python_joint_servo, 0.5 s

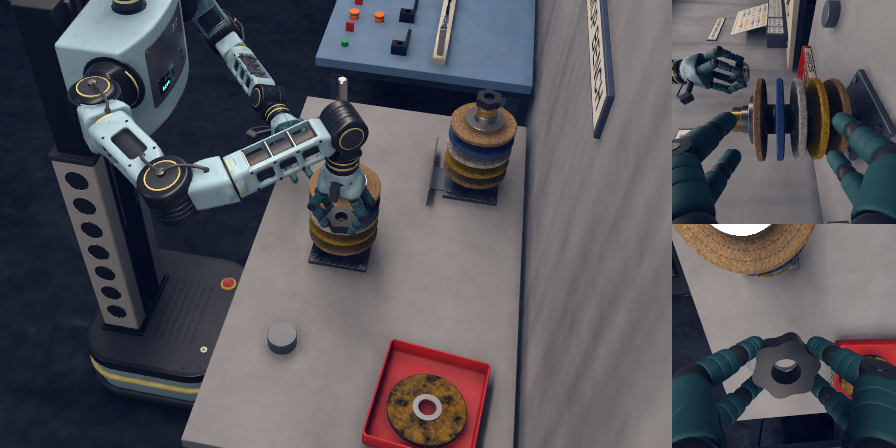R joints 89 47 -75 82 -93 104 -139, 541 -277 254, 0 0 -100, 99 -11 0, 34, tips 20 -23 130, 19 27 131, -19 27 131, -19 -25 130. L joints 0 39 -44 123 48 -7 -22, 408 -28 156, 56 -83 -5, -3 5 -100, 79, tips 19 48 131, 19 -47 131, -19 -47 131, -19 48 131. Torso joints 693. Base. Camera 702 -1256 1291, -12 68 -73, 98 19 2
right.servo_j([1.548, 0.820, -1.306, 1.423, -1.629, 1.811, -2.434])
right.gripper.move(0.034)
right.move_thumb(0.020, -0.023, 0.130)
right.move_index(0.019, 0.027, 0.131)
right.move_middle(-0.019, 0.027, 0.131)
right.move_ring(-0.019, -0.025, 0.130)
left.servo_j([-0.002, 0.675, -0.776, 2.150, 0.843, -0.122, -0.382])
left.gripper.move(0.079)
left.move_thumb(0.019, 0.048, 0.131)
left.move_index(0.019, -0.047, 0.131)
left.move_middle(-0.019, -0.047, 0.131)
left.move_ring(-0.019, 0.048, 0.131)
torso.move(0.693)
base.move(0.000, 0.000, 0.000)

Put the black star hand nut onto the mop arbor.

right.servo_j([1.695, 0.627, -1.389, 1.431, -1.509, 1.834, -2.626])
right.gripper.move(0.020)
right.move_thumb(0.019, 0.004, 0.118)
right.move_index(0.019, -0.018, 0.106)
right.move_middle(-0.019, -0.017, 0.106)
right.move_ring(-0.019, 0.016, 0.108)
left.servo_j([0.001, 0.678, -0.782, 2.146, 0.846, -0.115, -0.384])
left.gripper.move(0.080)
left.move_middle(-0.019, -0.048, 0.131)
torso.move(0.695)
